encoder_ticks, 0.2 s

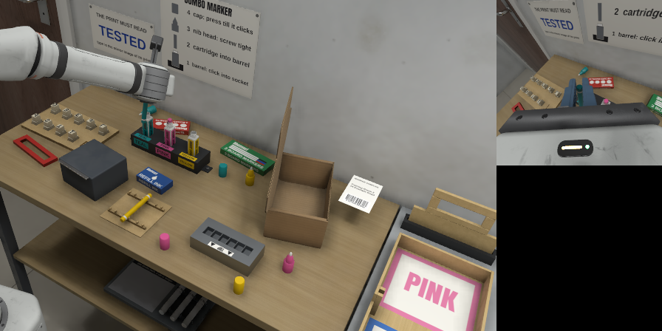R joints 33 11 107 73 51 85, 617 -158 226, 77 39 -50, 38 -92 -13, 11. Torso joints 303. Base. Camera -329 -614 819, 77 15 -63, 26 -96 9
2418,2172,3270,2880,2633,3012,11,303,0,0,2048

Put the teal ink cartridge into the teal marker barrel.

2356,2172,3307,3075,2526,2833,0,303,0,0,2048
